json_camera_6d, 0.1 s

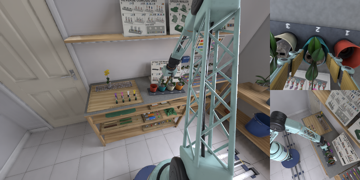R 334 -78 1059, -3 56 83, -100 6 -8, 70. Camera 744, 0 -76 -65
{"arm": {"position": [0.334, -0.078, 1.059], "rotation": [0.091, 0.824, -0.559, -0.995, 0.058, -0.077], "gripper": 0.070}}

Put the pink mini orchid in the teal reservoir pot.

{"arm": {"position": [0.334, -0.078, 1.059], "rotation": [0.092, 0.824, -0.559, -0.995, 0.059, -0.076], "gripper": 0.078}}
